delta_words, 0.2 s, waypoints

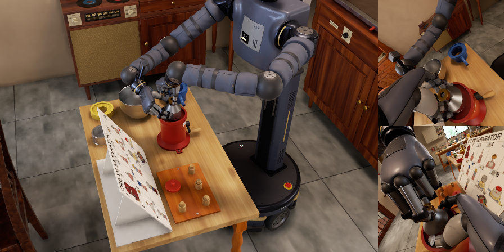R -80 1064 1322, 86 50 -8, -9 -1 -100, 61, tips 16 7 124, 24 84 125, 7 83 125, -10 43 56, -22 41 51. L -70 1012 1322, 0 100 0, 40 0 -92, 22, tips 15 -28 124, 23 -66 125, 6 -64 125, -10 -43 56, -22 -41 51. Base. Camera 1228, 0 66 75, 100 0 0

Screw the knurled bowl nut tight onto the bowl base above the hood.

R down 4 away 1 tipaway 0 close 14t497520498i498490500m499492499r500499500l501499501 L right 1 down 1 away 1 cw 27 close 15t503493498i499506499m500501500r500501500l501501501 B500500500
